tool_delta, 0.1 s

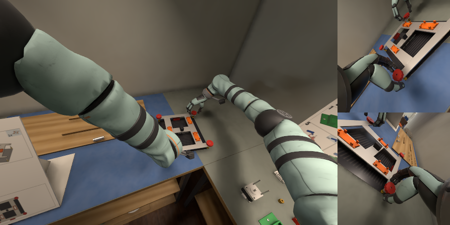R 169 433 496, -1 100 0, -100 -1 -6, 39, tips 12 14 105, 20 65 105, 5 65 106. L 1 432 250, 0 100 0, 12 0 -99, 39, tips 12 -13 104, 20 -65 105, 5 -65 105. Base. Head -12 30. Camera 482, 3 67 75, 100 -4 0

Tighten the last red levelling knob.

R500499500500500500498t500503500i500498500m500497500 L501500500500500500498t500497500i500502500m500502500 B500500500
